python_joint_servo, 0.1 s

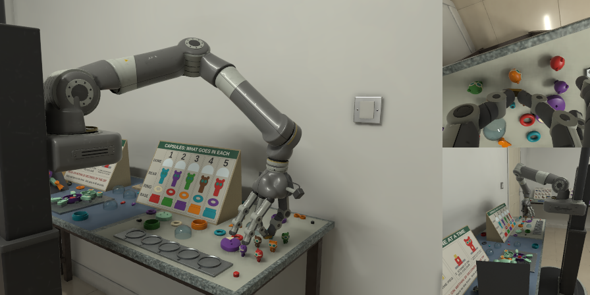R joints 7 70 -56 99 49 72 83, 434 -377 62, -2 11 -99, -96 27 5, 3, tips 0 -15 176, 30 97 175, 0 12 178, -30 98 175. Torso joints 854. Base. Camera -376 -929 441, 73 67 -15, 67 -74 1
arm.servo_j([0.122, 1.214, -0.970, 1.729, 0.863, 1.252, 1.457])
arm.gripper.move(0.003)
arm.move_thumb(0.000, -0.015, 0.176)
arm.move_index(0.030, 0.097, 0.175)
arm.move_middle(0.000, 0.012, 0.178)
arm.move_ring(-0.030, 0.098, 0.175)
torso.move(0.854)
base.move(0.000, 0.000, 0.000)

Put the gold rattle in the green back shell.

arm.servo_j([0.123, 1.215, -0.969, 1.728, 0.862, 1.253, 1.457])
arm.gripper.move(0.000)
arm.move_thumb(0.000, -0.009, 0.173)
arm.move_index(0.030, 0.094, 0.176)
arm.move_middle(0.000, 0.002, 0.174)
arm.move_ring(-0.030, 0.096, 0.175)
